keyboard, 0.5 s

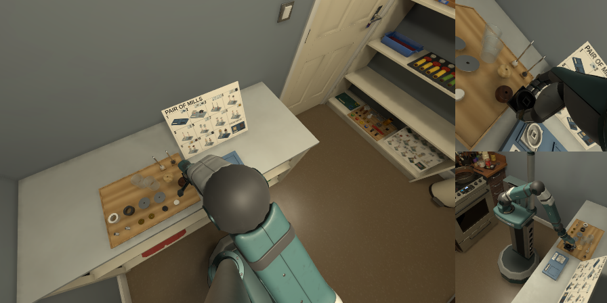R -185 768 285, 0 100 0, -62 0 78, 49, tips 16 13 125, 24 77 126, 6 78 125. Base. Head 62 62. Camera 885, 0 88 47, 100 0 0

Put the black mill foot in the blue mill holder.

> x15 B 134 0 0.1
